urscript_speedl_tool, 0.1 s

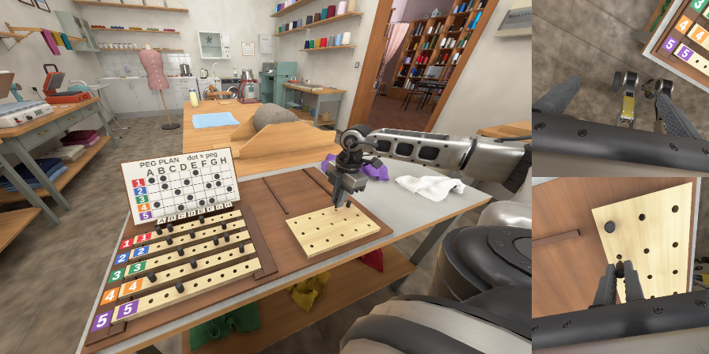R 227 370 428, 0 100 0, 36 0 -93, 12. L -357 256 14, 0 100 0, 81 0 59, 110. Base. Head -36 33. Camera 438, 0 55 84, 100 0 0

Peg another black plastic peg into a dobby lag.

speedl(in_tool([-0.184, 0.034, -0.062, 0.00, 0.00, 0.00]), a=5) # right
rq_move(255) # right
speedl(in_tool([0.000, 0.000, 0.000, 0.00, 0.00, 0.00]), a=5) # left
rq_move(0) # left
set_base([0.000, 0.000, 0.00])
set_head([0.00, 0.00])
